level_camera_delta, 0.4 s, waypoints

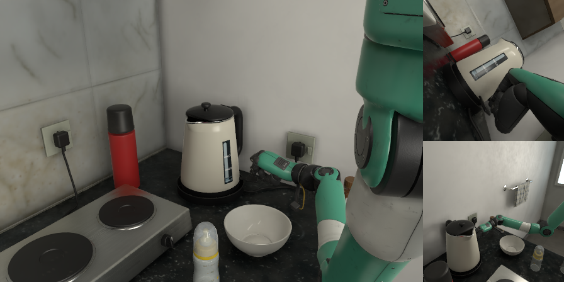R 141 574 1077, -33 62 71, -68 -68 28, 0, tips 29 55 100, 26 60 154, 9 54 93. Camera 648, 0 39 92, 100 1 0

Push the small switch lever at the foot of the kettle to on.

R500516500t501501500i500500501m500500500
